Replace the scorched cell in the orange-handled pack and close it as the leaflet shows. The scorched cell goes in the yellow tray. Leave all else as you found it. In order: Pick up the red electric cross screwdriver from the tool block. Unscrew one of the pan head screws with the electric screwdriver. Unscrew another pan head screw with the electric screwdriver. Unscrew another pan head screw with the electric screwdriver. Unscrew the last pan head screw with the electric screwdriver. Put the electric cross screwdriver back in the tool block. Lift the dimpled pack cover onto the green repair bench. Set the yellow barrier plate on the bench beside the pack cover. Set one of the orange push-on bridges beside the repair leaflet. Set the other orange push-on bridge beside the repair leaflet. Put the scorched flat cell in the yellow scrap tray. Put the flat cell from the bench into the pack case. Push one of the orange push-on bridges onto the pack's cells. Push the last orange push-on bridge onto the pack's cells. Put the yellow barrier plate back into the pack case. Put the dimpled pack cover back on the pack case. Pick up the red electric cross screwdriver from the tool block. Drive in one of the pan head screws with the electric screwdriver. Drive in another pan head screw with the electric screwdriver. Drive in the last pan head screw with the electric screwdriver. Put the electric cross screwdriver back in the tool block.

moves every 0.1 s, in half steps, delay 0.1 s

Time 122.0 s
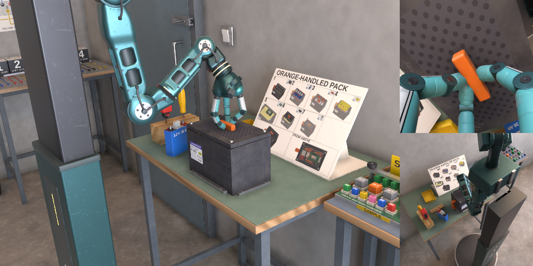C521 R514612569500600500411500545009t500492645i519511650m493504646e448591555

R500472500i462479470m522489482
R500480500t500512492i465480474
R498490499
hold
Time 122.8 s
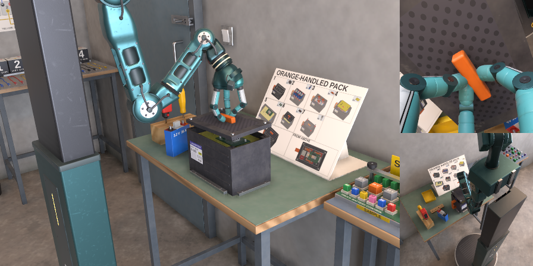C521 R515606567500600500412500548009t500493645i520511651m493504646e451591556

R539486412502532501500
R535498394502536501500
R526498388500536500500
R514496386500534500500
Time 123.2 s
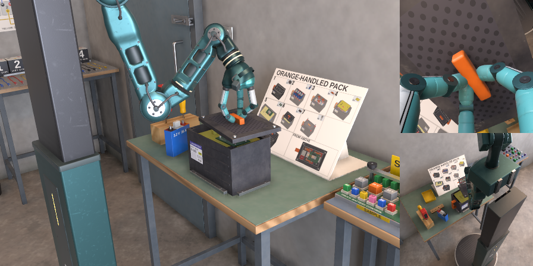C521 R522603546499600502427498568008t500493645i520511651m493504646e460589553

R505492387498532499500
R494488388498530499500
R489486386498530499500
R484486387500530500500
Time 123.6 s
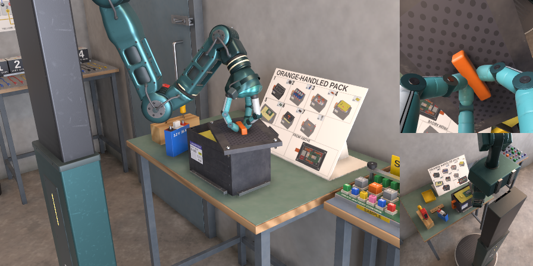C521 R522601525500600502442498581008t500493645i520511651m493504646e463588548

R484486387499530502500
R484488388499530502500
R484494393497532501500
R489506409498536499500
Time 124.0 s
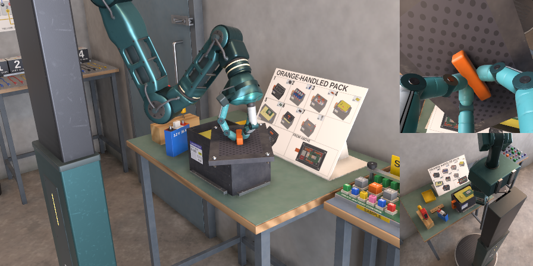C521 R518599500500600503463497593008t500493645i520511651m493504646e468586536

R495516428500540500500
R505530455499540502500
R514542479499540502500
R521556505499540502500
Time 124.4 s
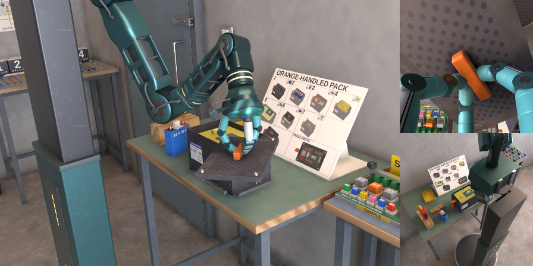C521 R519605489500600504491496599008t500493645i520511651m493504646e470584533

R527564526499540502500
R533572545499538502500
R535578557500538500500
R538582562500540500500
